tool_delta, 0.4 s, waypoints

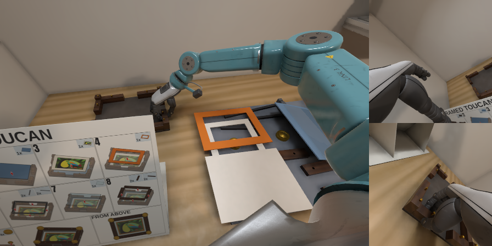R -78 425 411, -1 100 0, -99 -1 -17, 17, tips 15 31 124, 25 62 126, 7 63 125. L -297 -24 77, -15 95 27, 44 31 -84, 96, tips 15 12 123, 21 -106 124, 4 -106 125. Base. Head -28 49. Camera 458, 0 75 66, 100 0 0

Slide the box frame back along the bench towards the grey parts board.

R510449499500500500485t504518494i498489496m499490496 L500500500500500500500
